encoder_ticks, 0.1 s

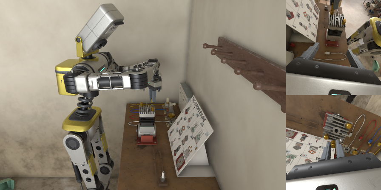R joints 95 1 -92 88 -85 88 -134, 382 79 266, 0 0 -100, -65 76 0, 16. L joints 4 55 9 107 -72 97 -68, 353 281 250, -1 -77 -64, -100 1 0, 90. Torso joints 483. Base. Camera 522 -1214 830, -14 91 -38, 99 15 1
3129,2058,1001,3050,1082,3055,526,16,2098,2672,2152,3263,1231,3153,1276,90,483,0,0,2048

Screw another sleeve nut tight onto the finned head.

3115,1999,994,3001,1067,3041,462,0,2098,2672,2152,3264,1232,3153,1276,90,483,0,0,2048
